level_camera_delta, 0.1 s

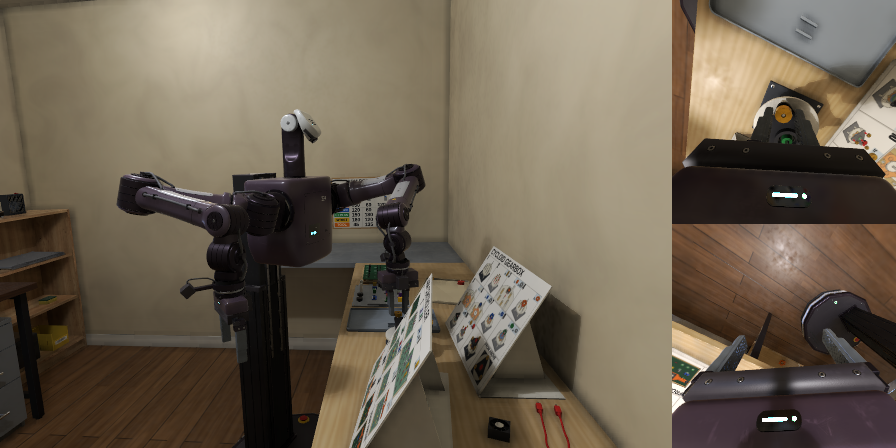R -243 400 848, 0 100 0, -51 0 86, 110. L 171 440 1137, 0 100 0, 97 0 23, 31. Base. Camera 545, 0 15 99, 100 3 0

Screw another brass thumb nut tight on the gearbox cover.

R500500500500500500500 L500501500500468500469 B500500500
